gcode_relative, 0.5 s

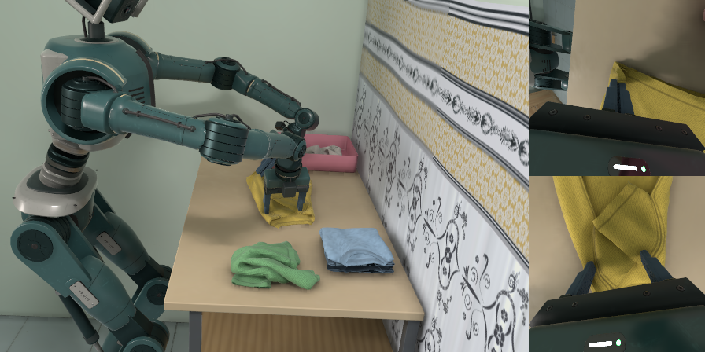R 505 -27 21, 1 35 -94, 99 12 6, 80. L 456 197 35, -61 -3 -79, 79 11 -61, 2. Base. Camera 336 -1390 646, 8 93 -37, 100 -6 6

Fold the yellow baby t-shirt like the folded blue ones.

T1 G91 G1 X0.0 Y0.0 Z0.0 A0.0 B0.0 C0.0 S80.3
T2 G91 G1 X1.9 Y0.3 Z-2.4 A-0.1 B0.0 C-0.1 S13.0
